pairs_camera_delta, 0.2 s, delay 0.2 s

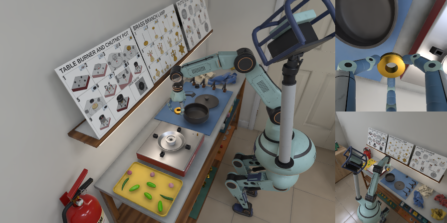R 69 -10 1344, 7 77 63, -62 53 -58, 50, tips 0 -32 146, 28 17 146, -29 17 146. Base. Camera 1791, -7 -78 -62

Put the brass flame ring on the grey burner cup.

position x=-26 y=+60 z=-81 rotation rx=-0.3 ry=-0.1 rz=+0.0 grip=-15 thumb thumb_x=+0 thumb_y=+30 thumb_z=-14 index index_x=-36 index_y=-21 index_z=-23 middle middle_x=+37 middle_y=-24 middle_z=-24 | base forward=+0 left=+0 turn_left=+0.0
